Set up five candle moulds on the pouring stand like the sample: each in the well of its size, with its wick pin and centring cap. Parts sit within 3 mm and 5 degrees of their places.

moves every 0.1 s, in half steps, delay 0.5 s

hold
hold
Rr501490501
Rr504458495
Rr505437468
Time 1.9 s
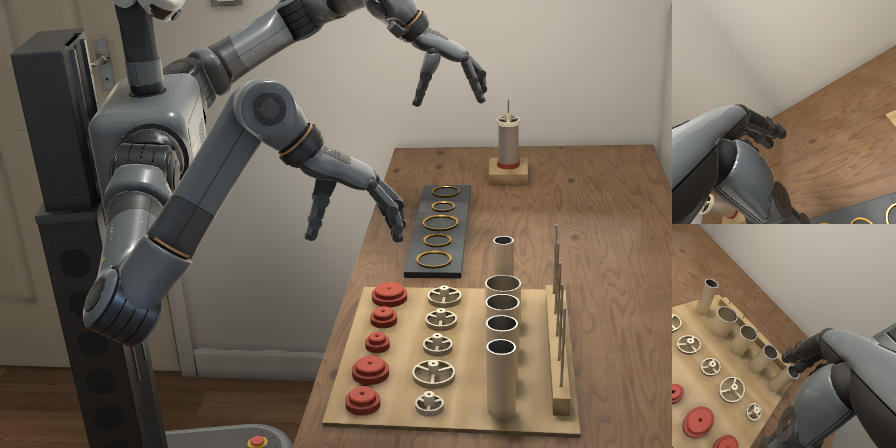C524 R497636543500600500600500503096t517487622i529606624m506607625r482607621e414654530 L545627665500600500400500498096t517513622i529394623m506393625r482393621e476598739

Rr504449449
Rr501477454
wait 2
Rr500500497
R500496500 L500496500
R500486500e500486500 L500486500e500486500
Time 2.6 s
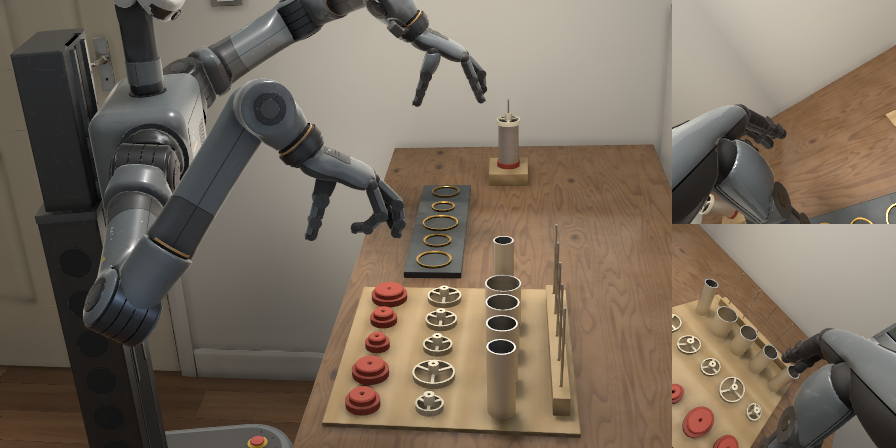C524 R497636543500600500600500503096t517487622i529606624m506607625r487541581e414654530 L545627665500600500400500498096t517513622i529394623m506393625r482393621e476598739

R500474500e499474502 L500474500e500472500
R499462502e499462502 L499462502e500462500
R499454502e501456498 L499454502e500458500
R500446500e504450498 L500446500e500454497
R500448500e504452498 L500448500e500454497
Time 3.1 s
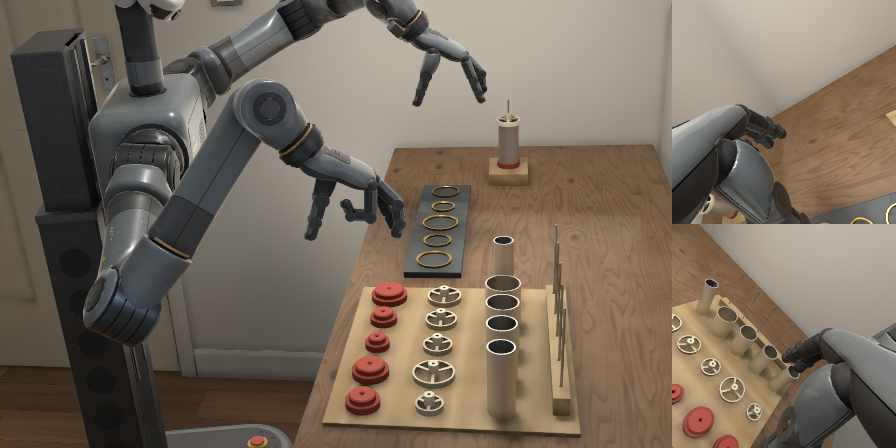C524 R497635543500600500600500503096t517487622i529606624m506607625r487540567e414653530 L545626665500600500400500498096t517513622i529394623m506393625r482393621e476597739

R500456500e500456500 L500456500e500456500
R500460500e497458500 L500460500e500458500
R500460500e499460502 L500460500e500458500
R500456500e500458500 L500456500e500456500
R500456500e500458500 L500456500e500456500
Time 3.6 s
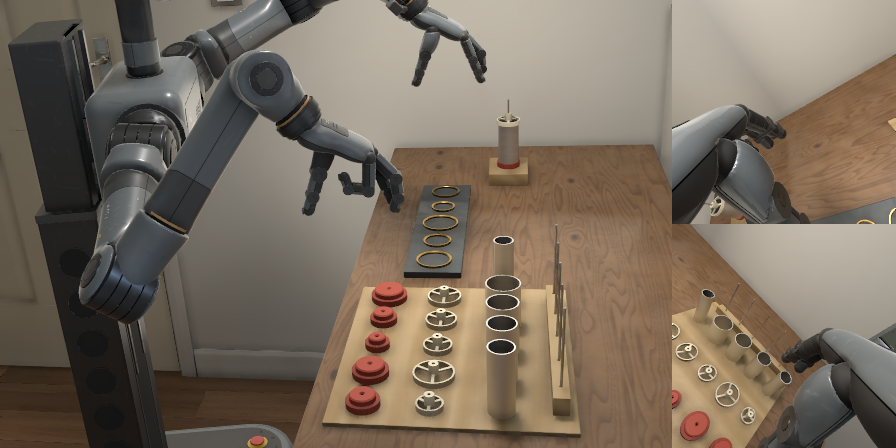C524 R497623543500600500600500503096t517487622i529606624m506607625r487540566e415641530 L545614665500600500400500498096t517513622i529394623m506393625r482393621e476585739

R500456500e500456500 L499456502e500458500
R499458502e500458500 L499458502e500458500
R499458502e500458500 L500458500e500458500
R500458500e500460500 L500458500e500458500
R498462499e497462500 L500462500e500460500
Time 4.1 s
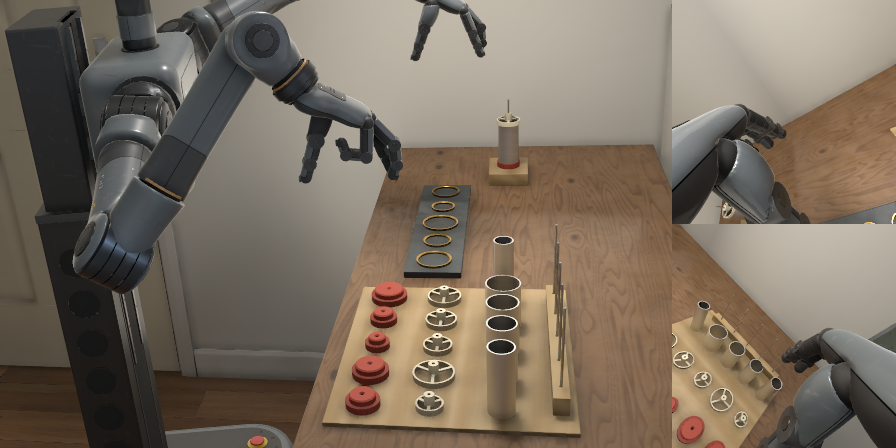C524 R497612543500600500600500503096t517487622i529606624m506607625r487540566e415629530 L545602665500600500400500498096t517513622i529394623m506393625r482393621e476573739

R498472499e495468503 L500472500e500464503
R500484500e495480503 L498484499e500476503
hold
hold
hold
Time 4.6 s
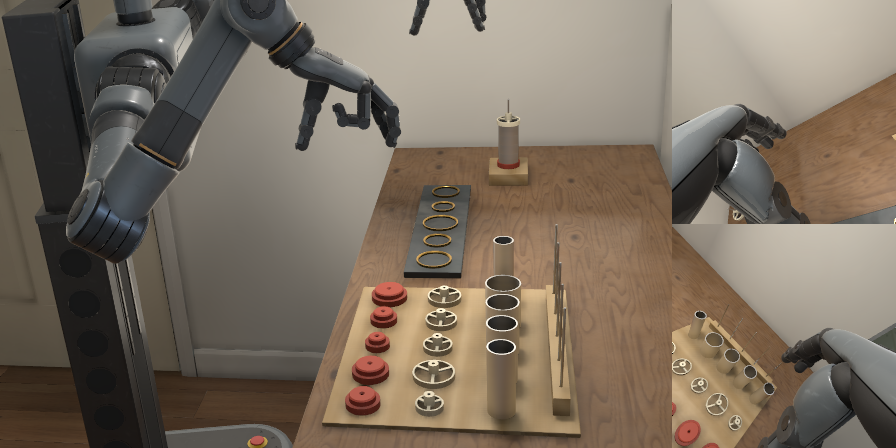C524 R497600543500600500600500503096t517487622i529606624m506607625r487540566e415618530 L545591665500600500400500498096t517513622i529394623m506393625r482393621e476562739

hold
L499498502
B497500497
B486500486
B471501471
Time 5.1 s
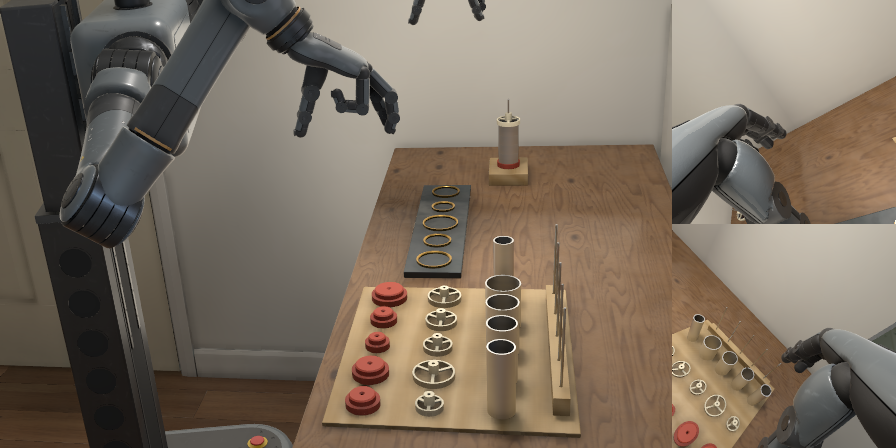C524 R497597543500600500600500503096t517487622i529606624m506607625r487540566e414616530 L545588664500600500400500498096t517513622i529394623m506393625r482393621e476559739

R487496497 L488492495 B458502455
R480494493 L481488492 B449503446
R483496496 B444503444
B446503447
B453502455
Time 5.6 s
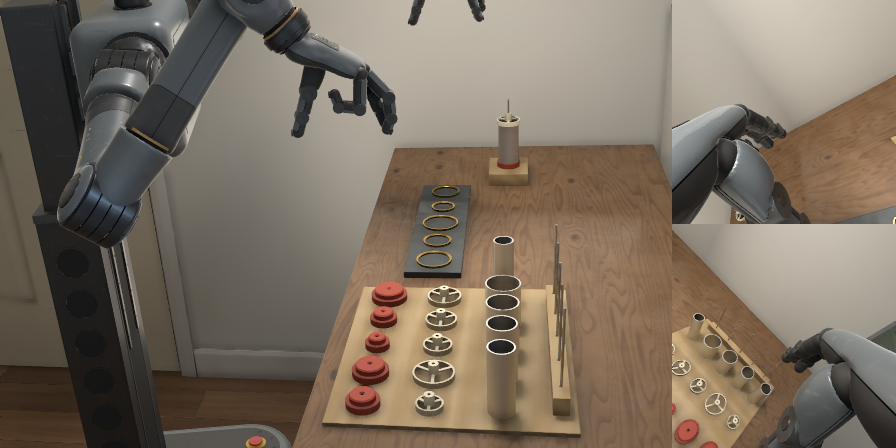C524 R492598541499600500600501501096t517487622i529606623m506607625r487540566e403615530 L543589661499600500400499500096t517513622i529394623m506393625r482393621e473559736

B464501466
B479500482
R512502502 L510504503 B494500497
L512506502 B501500510
R513502500 B503500521
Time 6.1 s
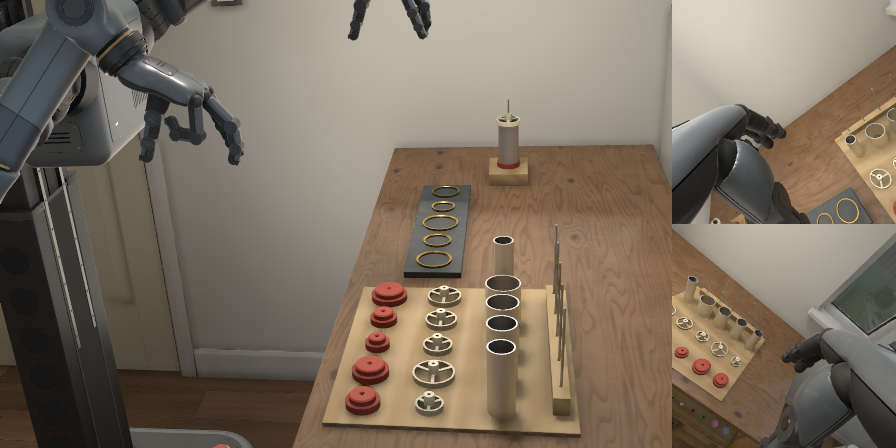C524 R436597525500600500598500481096t517487622i529606623m506607625r487540566e350616532 L510587632501600500402500521096t517513622i529394623m506393625r482393621e460559720

B503500531
R496496505 L496496505 B503500541
B504500550
B505500558
R507500501 L503502503 B506500565
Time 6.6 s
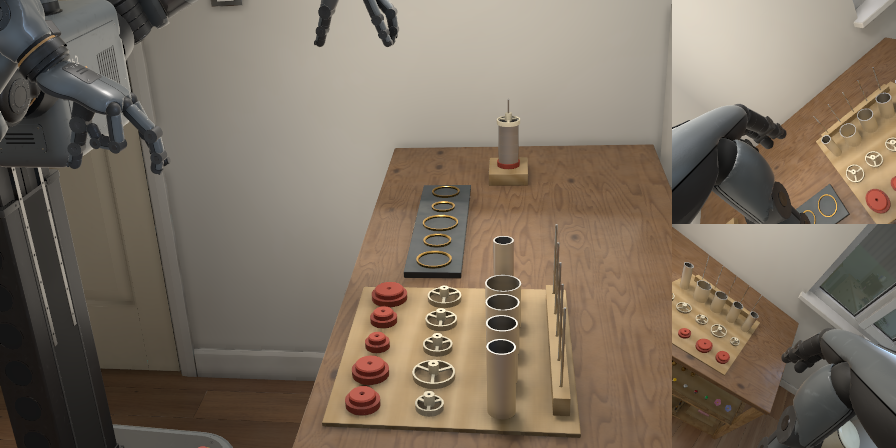C524 R427597524500600500597500478096t517487622i529606623m506607625r487540566e344616533 L504588630500600500403500523096t517513622i529394623m506393625r482393621e456559721

L503502503 B506501571
L500500503 B506501576
R497498503 B507501578
B507501579
B506501579
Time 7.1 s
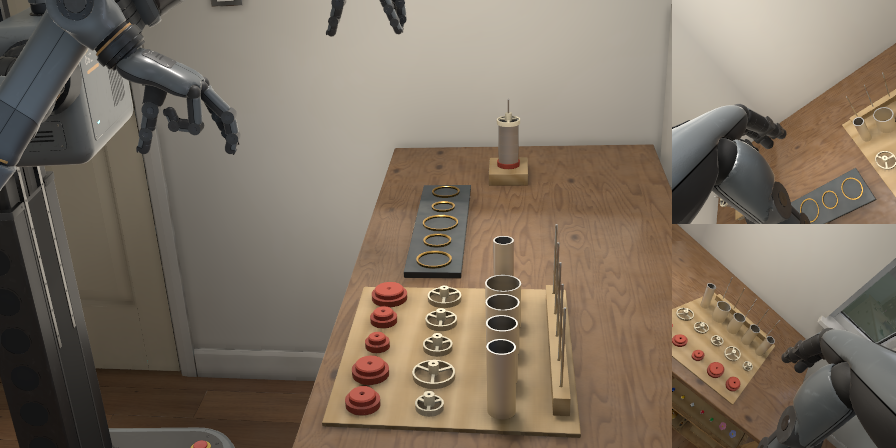C524 R451597539500600500600500496096t517487622i529606623m506607625r487540566e371615533 L508588657500600500400500506096t517513622i529394623m506393625r482393621e444559739

L500500500 B506501578
B506501574
B506501569
B506501562
R498500499 B505500555
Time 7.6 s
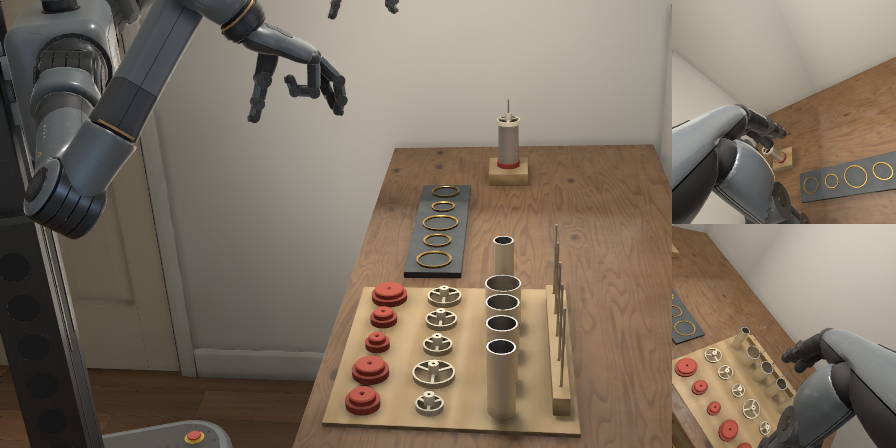C524 R486597572500600500597500524096t517487622i529606623m506607625r487540566e411615543 L506588701500600500403500477096t517513622i529394623m506393625r482393621e420559761

B504500546
R498500496 L501498496 B503500537
B502500527
B501500516
R498500496 L501500496
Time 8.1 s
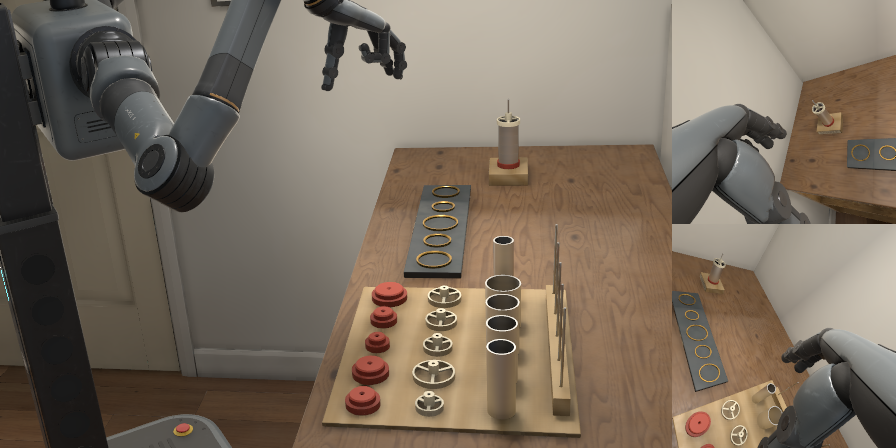C524 R507597609500600500587500549096t517487622i529606623m506607625r487540566e441615560 L493588739500600500412500452096t517513622i529394623m506393625r482393621e395559773

hold
hold
hold
hold
R498502499t500501500 L499504502
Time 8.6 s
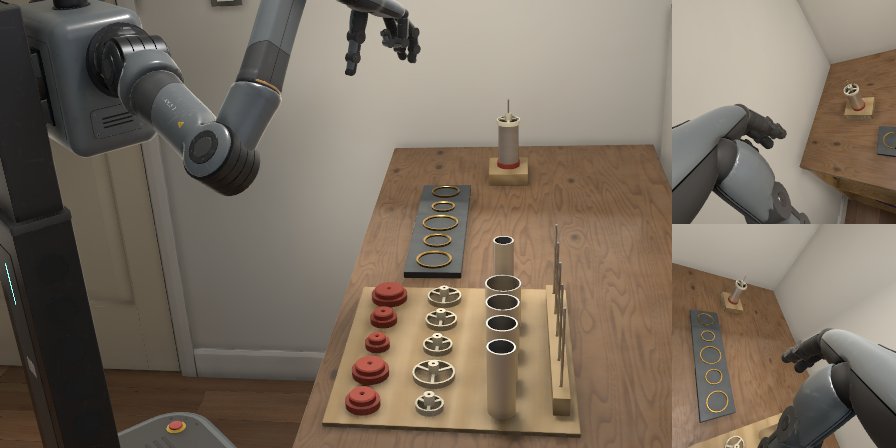C524 R513597625500600500581500558096t517487622i529606623m506607625r487540566e451615568 L485588753500600500418500443096t517513622i529394623m506393625r482393621e386559776

R497516487500502500500t500506502i499494501m500494500e481504489 L498520506493498499500
R496532476500506500500t500511502i499489501m500488500e460510480 L498542512486496498500
R493554465500510500500t500514502i499489501m500488500e446530484 L496560517476496498500
R490572458500514500500t500511500i499488500m500488500 L493572520467494499500
R490586455500520500500t500509499i499488500m500488500 L494574523463492498500
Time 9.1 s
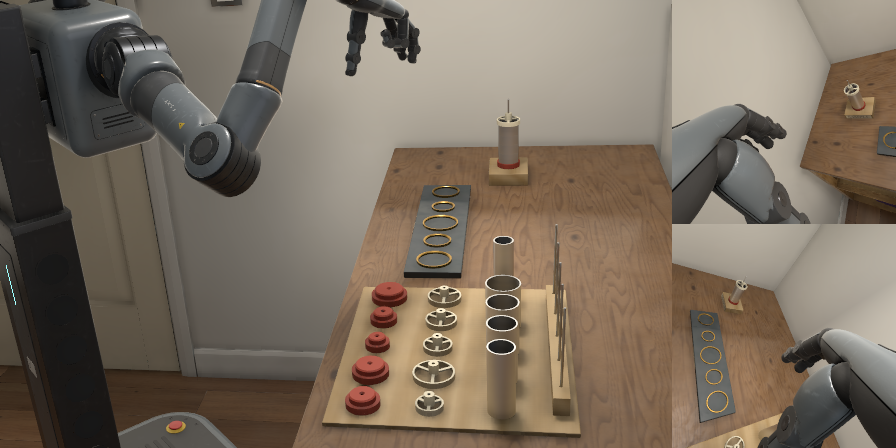C524 R512597624500600500582500558096t517487622i529606623m506607625r487540566e450616568 L485588752500600500418500443096t517513622i529394623m506393625r482393621e387559776

R490590453498522499500t500508499i499489500m500488500 L496568523464494496500
R490594450497524500500t500511500i499491500m500489500 L496564520464494496500
R490596450499526502500t500505500i500499500m500499500 L496560517464492496500
R491594451500528500500t500501500i500499500m500499500 L496558517463492498500
R491594451500528500500 L496558517463492498500
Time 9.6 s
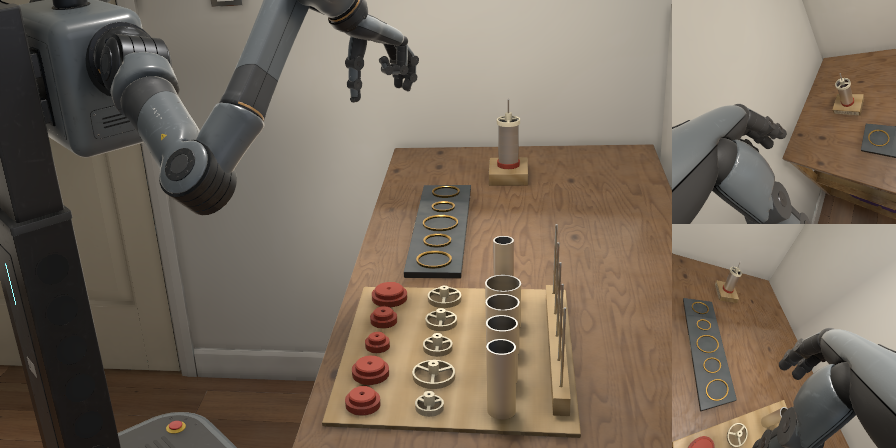C524 R511611615500600501587500550071t517503624i528590625m506591625r487540566e435625564 L485602755501598480420489441096t517513622i529394623m506393625r482393621e381570782

R490594453500528500500t500503500i500497500m500496500 L495558519464492496500
R490594453498528499500t500502500i500498500m500498500 L496556517466492498500
R490594453497528500500t500502500 L494556516464492499500
R490596453499526502500t500506500i500497500m500497500r500500499 L496556515463494498500
R491596451500524500500t500501500i500499500m500499500r500500501 L496558515464494496500
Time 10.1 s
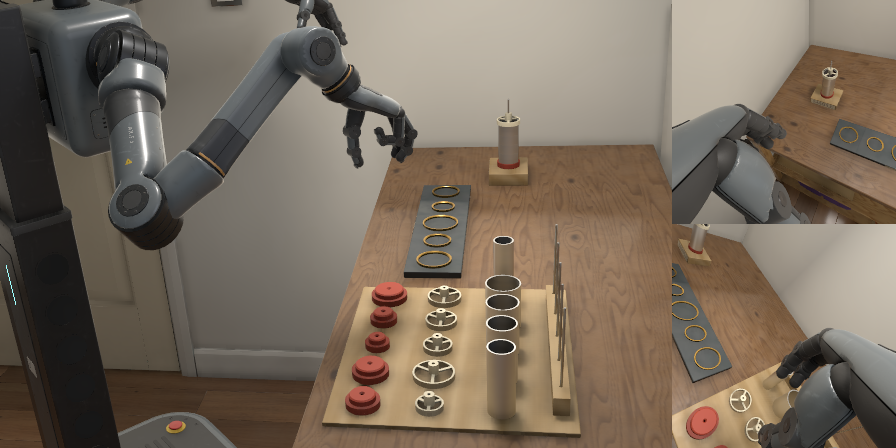C524 R509637602500600501596500528054t517511624i527581625m506582625r487540566e413637567 L484618759506585448423471443096t517513622i529394623m506393625r482393621e375585787

R490594453498520499500t500505500i500497500m500497500r500500499 L497560513464492496500
R490588455498516499500t500499500i500501500m500501500r500500501 L496558515463492498500
R490580458500514500500i500501500 L494560513463492498500
R494570464500508500500 L495562512466492498500
R494558469 L495564512466492498500
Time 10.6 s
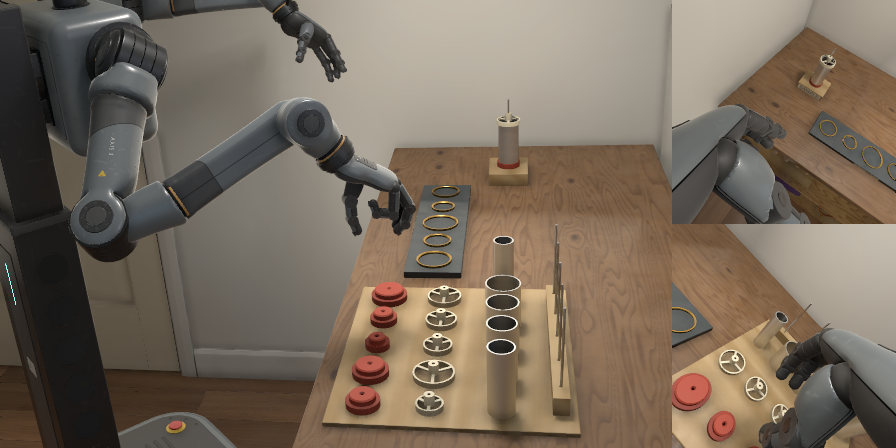C524 R506662589499600500600501502046t517516624i526578625m506578625r487540566e397643574 L483633762512563423426454451096t517513622i529394623m506393625r482393621e370600787

R495546478 L496568515463492498500
R496534483 L494572513463492498500
R498518490 L494574513466492498500
L494574513470494499500
L495566512477496499500
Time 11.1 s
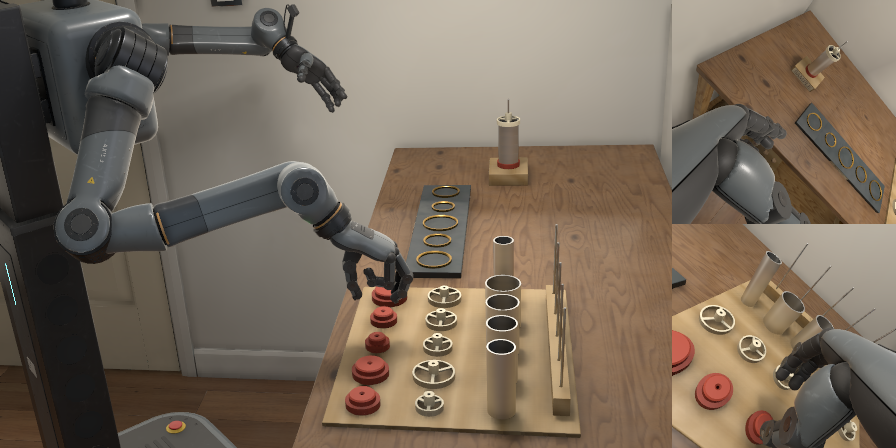C524 R504684578500600500600500490047t517515624i526578625m506579625r487540567e391646580 L482648766519534408428441464096t517513622i529394623m506393625r482393621e368617783

L498550509483496499500
L499526504
L499508502
L500500500500500500500
L500500500
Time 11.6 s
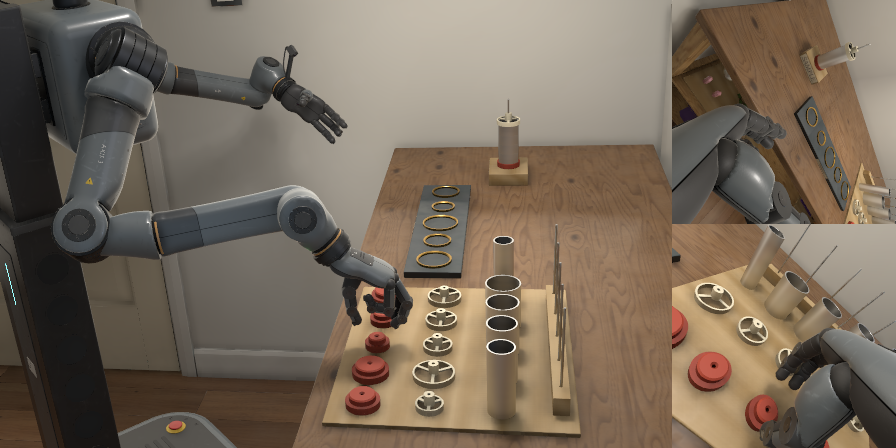C524 R503690574500600500600500490047t517515624i526578625m506579625r487540567e390646580 L481667770525502403428433480096t517513622i529394623m506393625r482393621e374631773

hold
R500502500t500503500i500497500m500497500
R502514501t500505500i499495500m500495500
R502526501i499495500m500495500
R503530500t500504500i499494500m500495500
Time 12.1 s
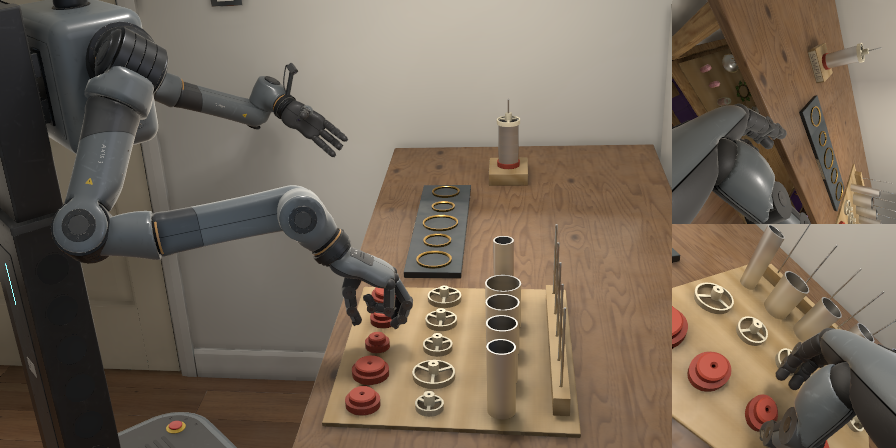C524 R503690574500600500600500490047t517515624i526578625m506579625r487540567e390646580 L481671771526496404428433483096t517513622i529394623m506393625r482393621e376633770

R501530498t500504500i499494500m500495500
R500522500t500504500i499494500m500495500
R499514502t500504500i499494500m500495500
Rt500504500i499494500m500495500
Rt500504500i499494500m500495500
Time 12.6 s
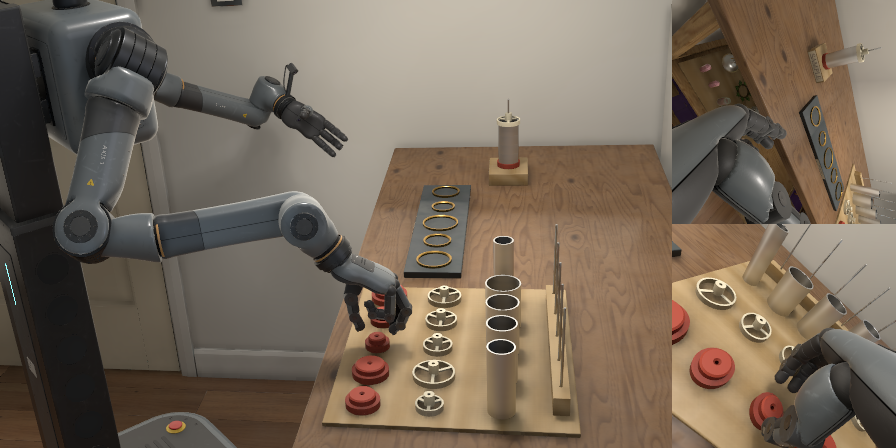C524 R504695574500600500600500490036t517520624i526573625m506573625r487540567e390647582 L481671771526497404428433483096t517513622i529394623m506393625r482393621e376633771

Rt500501499i500498499m500499499
Rt500505499i500497499m500497499r500500499
R498502499t501509498i500496498m500496498r500500497
Rt501511498m500495498
Rr500500497
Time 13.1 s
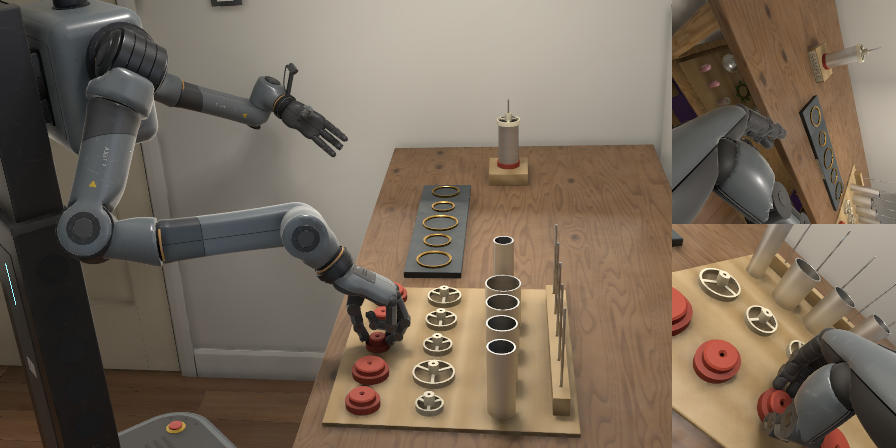C524 R504698575500600500600500490025t517524624i525564625m506567625r487540567e391648583 L481671771526497404428433483096t517513622i529394623m506393625r482393621e376633771

Rt501509498m500494498r500500497
Rt500507499i500497500r500500497
Rr500500497
R500498500r500500497
R502482504t501509498i500497499
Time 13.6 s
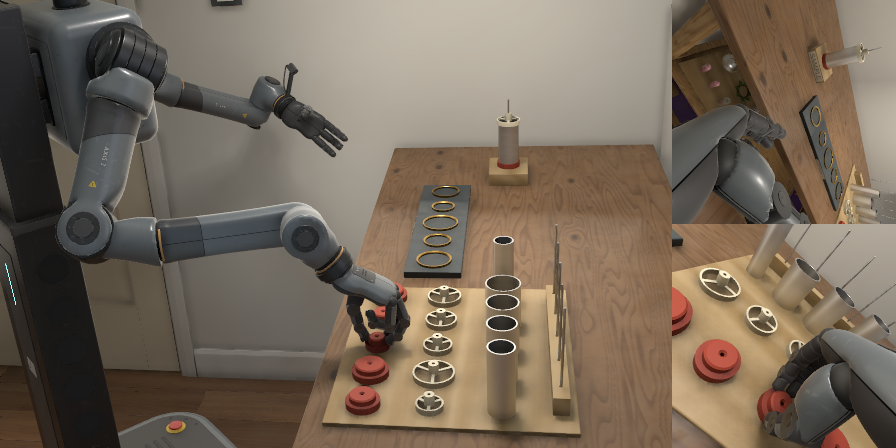C524 R504698575500600500600500490023t517525623i525563624m506567625r487540564e390648583 L481671771526497404428433483096t517513622i529394623m506393625r482393621e376633771

R504462511500498500500t501508498r500501498
R512450533500496500500m500495498
R520448558500494500500r500501499
R527460580500492500500t501507499r500501499
R531474594500492500500t501508498m500494498r500501499e540516505
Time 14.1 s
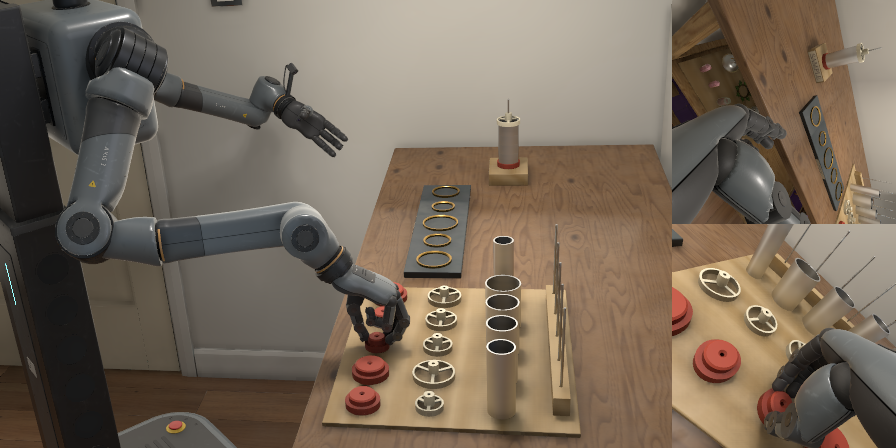C524 R504697575500600500600500490023t516525624i525562625m506567625r487540559e390648582 L481671771526497404428433483096t517513622i529394623m506393625r482393621e376633771

R532486599500490500500t501507499r500501499
R532494599500488500500t501508498r500501499
R531500601500488500500t501509498i500496499
R532506602502488501500t501508498i500497499
R533508601502488501500t501507499m500495498
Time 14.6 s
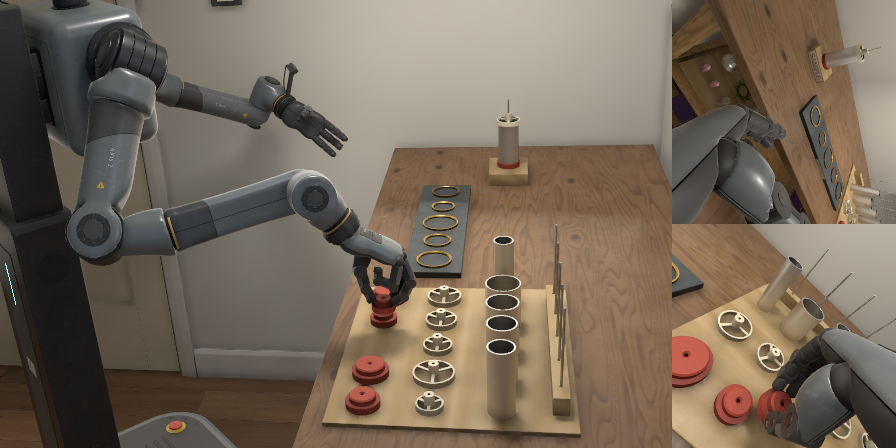C524 R509686592500600500600500496023t517525623i525563624m506567625r487542557e397649582 L481671771526497404428433483096t517513622i529394623m506393625r482393621e376633771

R532506599500488500500
R531506601501488498500
R531508601501488498500
R531508601500486500500
R532506599500486500500
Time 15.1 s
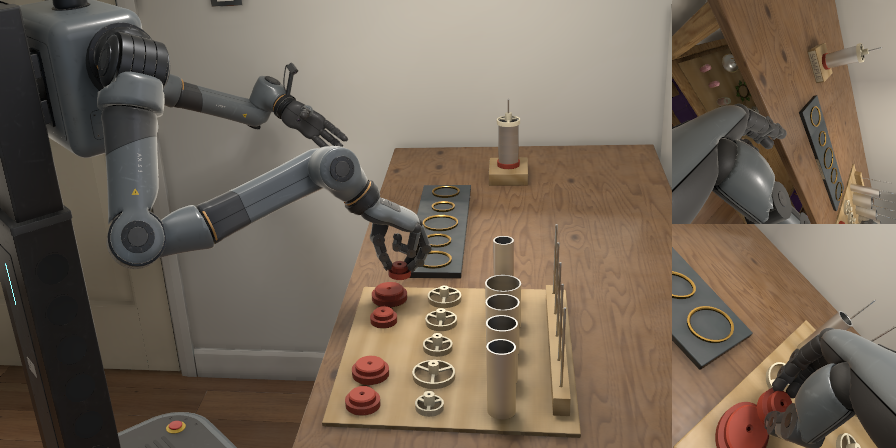C524 R518686619499600500600501507023t517525623i525563624m506567625r486543557e411655589 L481671771526497404428433483096t517513622i529394623m506393625r482393621e376633771

R532506599501488498500t502509498m500494498
R531508601501488498500t502510498
R531508601500488500500t502511498i500496499m500493498
R532506599500490500500
R532506599501490498500t501510498
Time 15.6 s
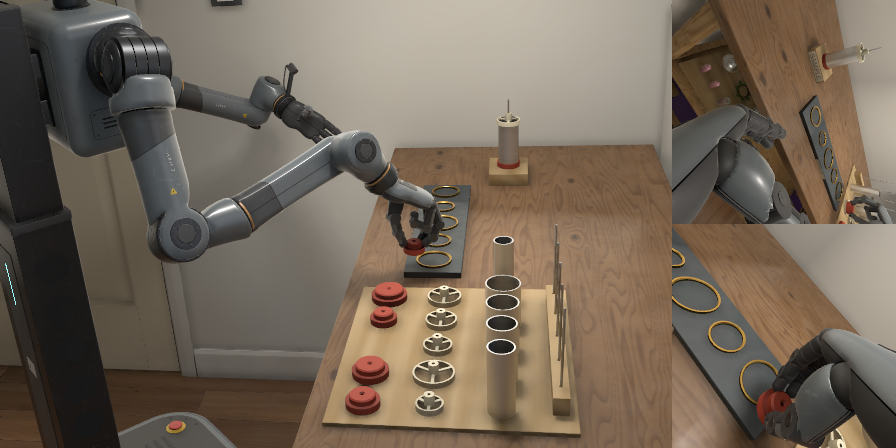C524 R527688647499600500598501519023t517525624i525562624m506567625r486543556e426659600 L481671771526497404428433483096t517513622i529394623m506393625r482393621e376633771

R529508600501490498500m500493497
R529506600501492498500
R530506598501494498500
R528506591501496498500
R526506581
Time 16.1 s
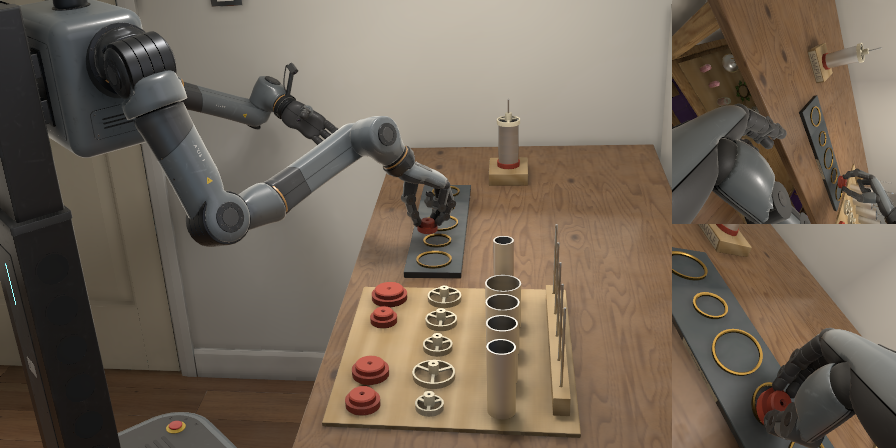C524 R535690674499600500596501529023t517526624i525563625m506567625r486543556e441658615 L481671771526497404428433483096t517513622i529394623m506393625r482393621e376633771

R521504569501498498500
R515504557
R514504543
R511502530
R504500517t500508498i500496499
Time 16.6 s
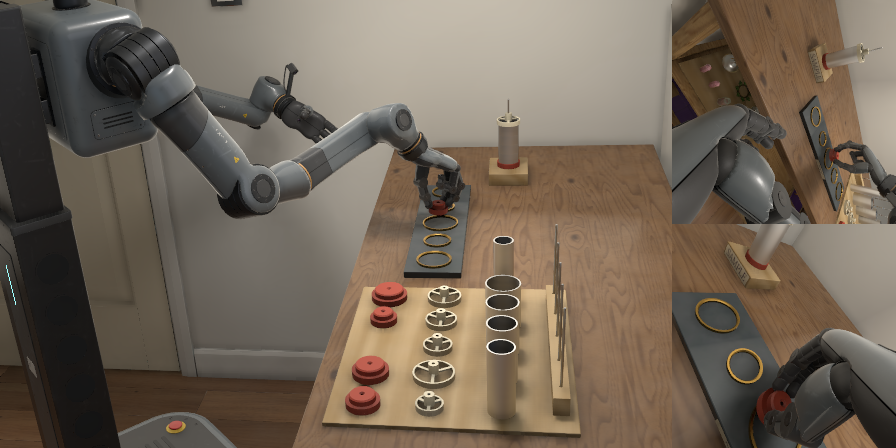C524 R543692700500600500594500534023t517526624i525563624m506567625r486543556e452652634 L481672771526497404428433483096t517513622i529394623m506393625r482393621e376633771

Rt500506499i500497500m500494498
hold
hold
R498506499498500499500t500507498i500498499
R497512500498500496500
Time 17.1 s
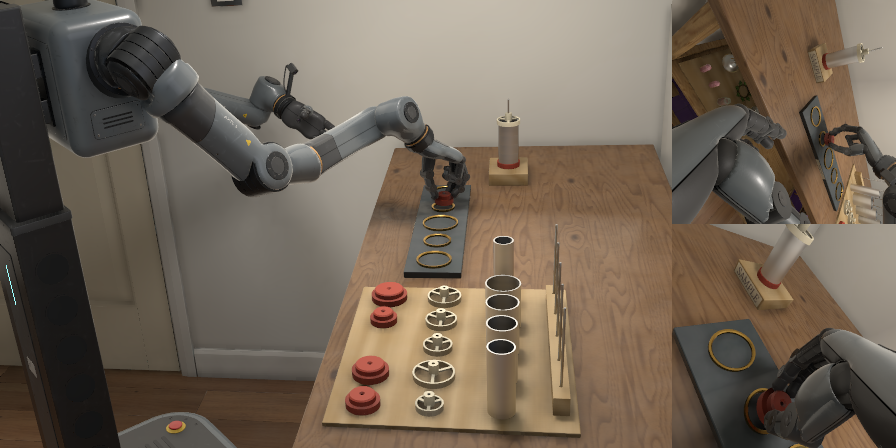C524 R547693710500600500594500534023t517526624i525563624m506567625r486543556e456648642 L481672771526497404428433483096t517513622i529394623m506393625r482393621e376633771

R497514500
R498512499
R500510500
R500508500
R500508500t501508499
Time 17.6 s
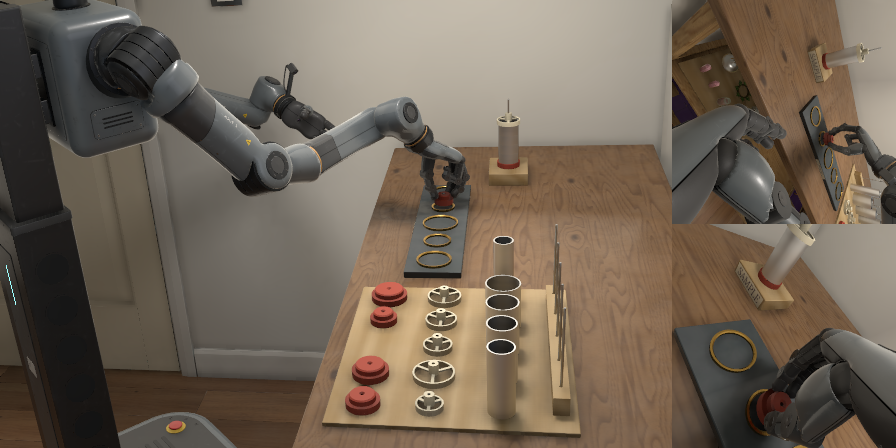C524 R546694710502600499594499534023t516525623i525563625m506567625r486543556e456648642 L481671771526497404428433483096t517513622i529394623m506393625r482393621e376633771

Rt502509498i500497499
Rt501510498m500494497
Rt501509498
Rt501510498
Rt501511498
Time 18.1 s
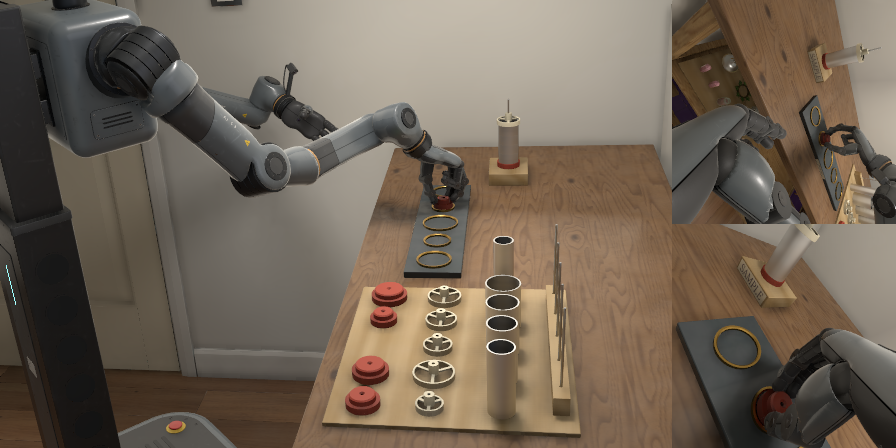C524 R546697711502600499594498534023t517525623i525563625m506567625r486543556e455649642 L481671771526497404428433483096t517513622i529394623m506393625r482393621e376633771

Rt501508498m500495498
Rt500503500i500499500m500498500
Rt500499500i500501500m500501500
R500500500t500498500
R501496498t500498500i500502500m500503500
R499480494500502500500t500497500i500503500m500503500
R497462487500504500500t500495500i501508500m500506500r500499502
R488456464500506500500t500490500i501514500m500510500r500499505
R478460435500506500500t500490500i501514500m500510500r500498506
R471472413499508502500t500494500m500507500r500498506
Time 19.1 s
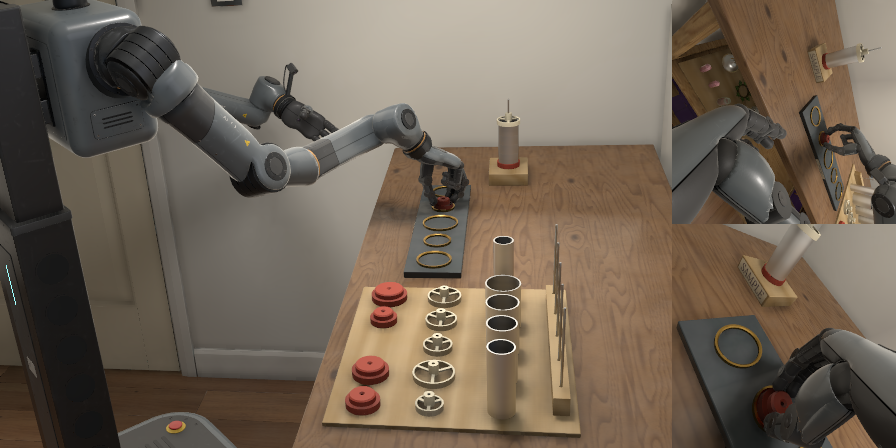C524 R546697710502600499594498534026t517523623i525564624m506568625r486543556e455649642 L481671771526497404428433483096t517513622i529394623m506393625r482393621e376633771

R468482404500512503500r500499505e464526431
R467492399502512501500
R465498401500512500500r500500502
R465502401499514502500
R467504399499514502500r500500501
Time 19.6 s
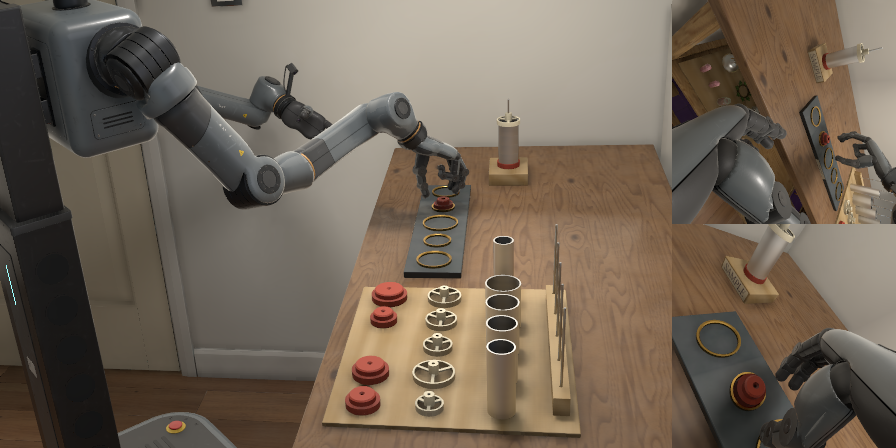C524 R542687698502600499596498529051t517513623i527580624m506580625r487540563e450654633 L481671771526497404428433483096t517513622i529394623m506393625r482393621e376633771

R467504399499516502500
R467504399500516503500
R467504399500514503500
R467506399499514502500
R467506399500514500500
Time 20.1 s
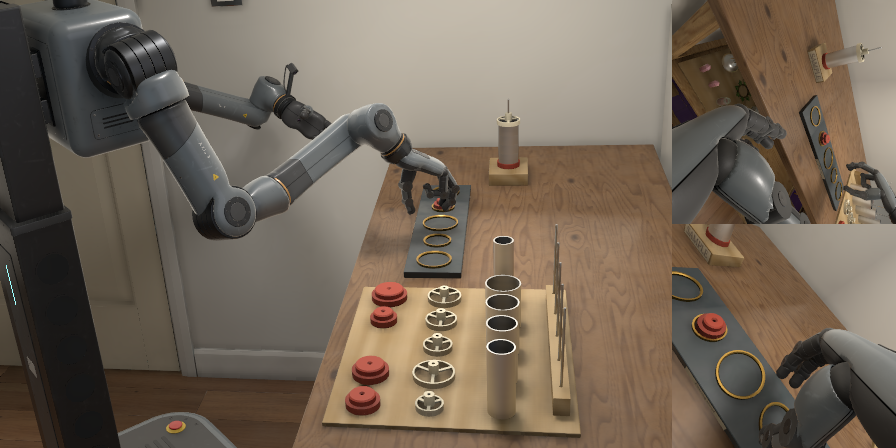C524 R533686670502600500598498517052t517512623i527581624m506581625r487540566e437659615 L481671771526497404428433483096t517513622i529394623m506393625r482393621e376633771

R467506402500514500500
R467504402499514502500
R465504401499512502500e445484457
R465504401502510501500
R468504401500510500500
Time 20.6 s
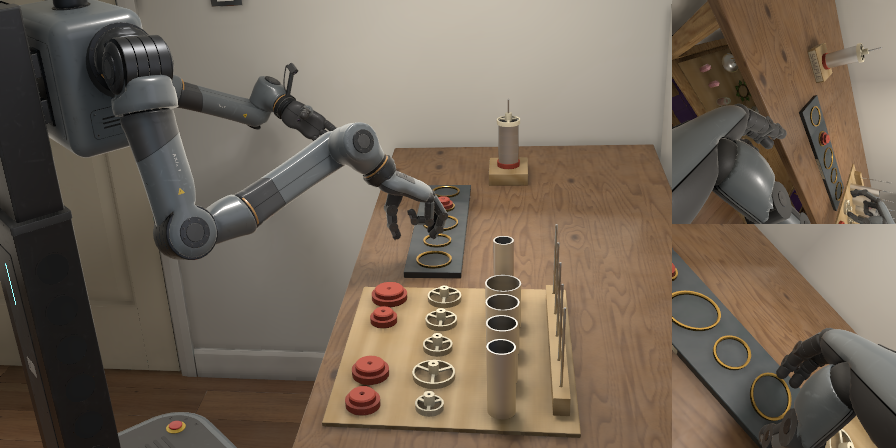C524 R524687643501600500600499503052t517512623i527581624m506581625r487540567e421660602 L481671771526497404428433483096t517513622i529394623m506393625r482393621e376633771

R470504408499508502500
R471504416499506502500
R475504427
R479504438
R486502452
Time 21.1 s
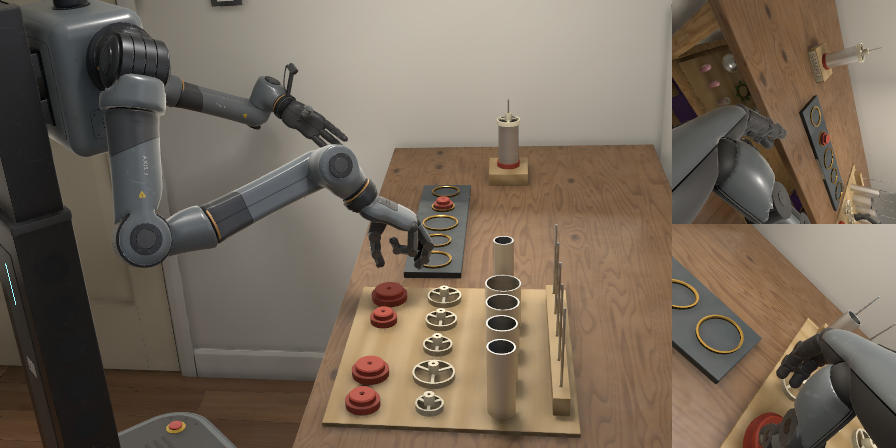C524 R514688616500600500600500492052t517512623i527581624m506581625r487540567e405656591 L481671771526497404428433483096t517513622i529394623m506393625r482393621e376633771

R488500464
R493500481
hold
hold
hold
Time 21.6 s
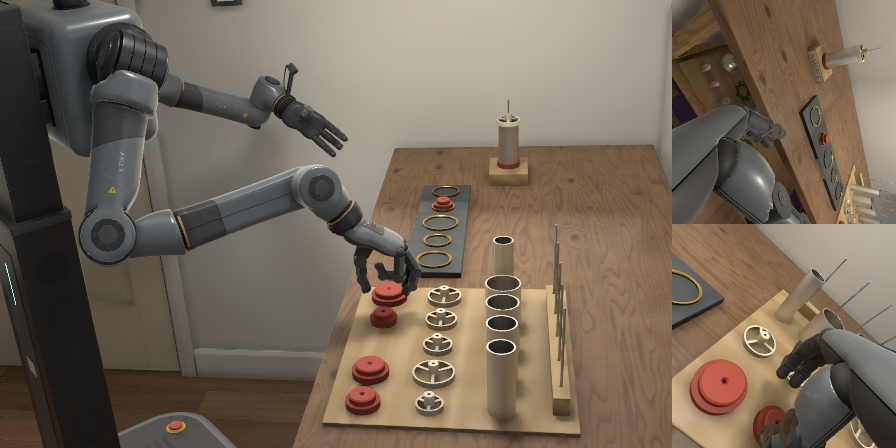C524 R508689597500600500599500490052t517512623i527581624m506581625r487540567e396651585 L481671771526497404428433483096t517513622i529394623m506393625r482393621e376633771

R500518500t500505500i500495500m500495500
R500532500
R500536500t500505500i500495500m500495500
R500532500t500504500i500495500m500494500
R499524502t500504500i500496500m500494500
R499514502t500504500i500496500m500494500
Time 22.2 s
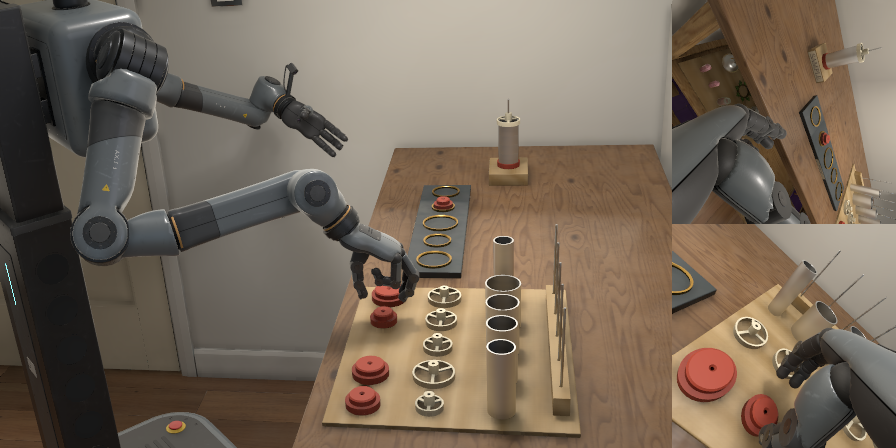C524 R507691595500600500599500490051t517513623i527580624m506580625r487540567e395650584 L481671771526497404428433483096t517513622i529394623m506393625r482393621e376633771

R500506500t500504500i500496500m500494500
Rt500504500i500496500m500494500
Rt500499500i500496500m500499499
Rt500499500i500496500
Ri500496500m500500499
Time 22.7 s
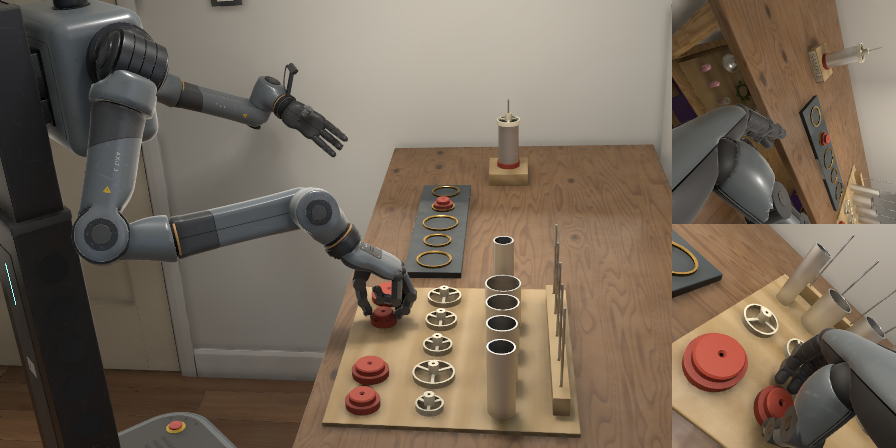C524 R507698595500600500599500490035t517520623i526572624m506571625r487540567e394651586 L481671771526497404428433483096t517513622i529394623m506393625r482393621e376633771

Ri500496500
Ri500495500
Rt500502500i500499500
R498500499t501507499i500498499m500498499r500500499
R499482502500498500500t501511498i500496498m500496498r500500497
R498462509500496500500t501512498i500494498m500495498
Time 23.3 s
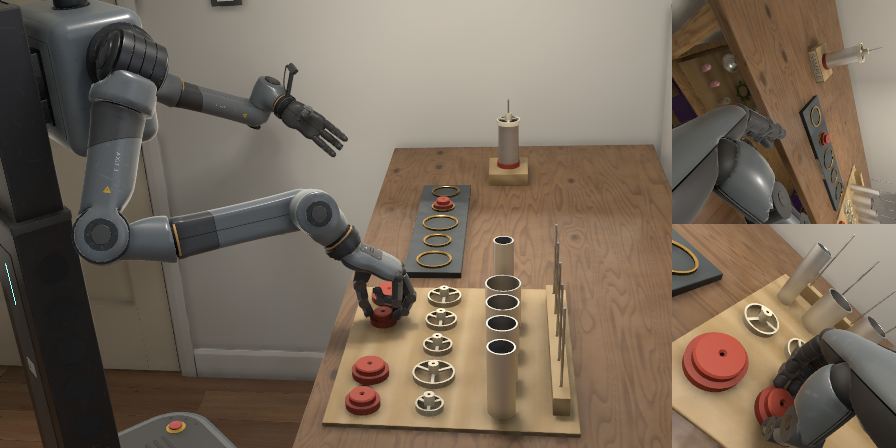C524 R507698595500600500599500490032t517519624i525566625m506570625r487540567e394651586 L481671771526497404428433483096t517513622i529394623m506393625r482393621e376633771

R496450533500492500500r500500497
R493454559500488500500m500494499r500500497
R498472584500486500500r500500497
R504490599500484500500t501510498r500500497e525512510
R515500604502482501500
R525504601502480501500m500494498r500501497
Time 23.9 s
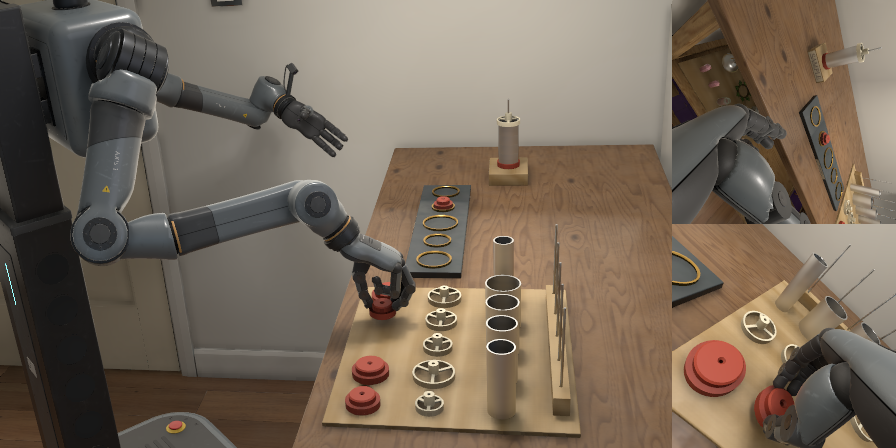C524 R507692598500600500600500493030t517522623i525566624m506570624r487540564e394651585 L481671771526497404428433483096t517513622i529394623m506393625r482393621e376633771

R533502601500480500500
R538502599500480500500
R542502597500480500500r500501498
R544502594501480498500
R548502592501482498500
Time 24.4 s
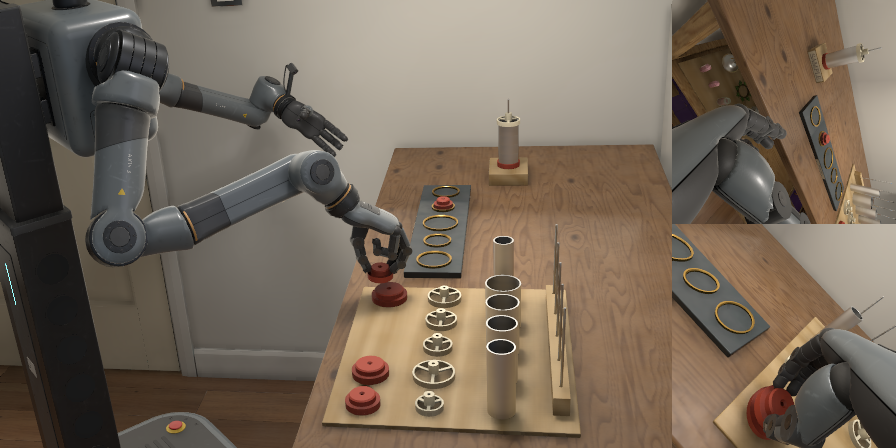C524 R509689624500600500600500509029t516522623i525566624m506570625r487540559e403654588 L481671771526497404428433483096t517513622i529394623m506393625r482393621e376633771

R554502589500484500500
R557502579500486500500
R557502563503490500500
R551504548
R545506537501498498500
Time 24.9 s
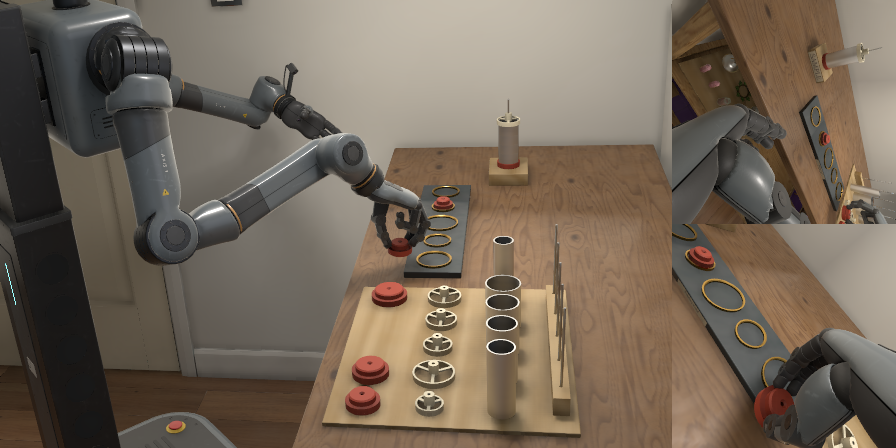C524 R521689650500600499596500527029t516522623i525566624m506570625r487542556e422658598 L481671771526497404428433483096t517513622i529394623m506393625r482393621e376633771

R532512524
R520516514
R508512506
hold
hold
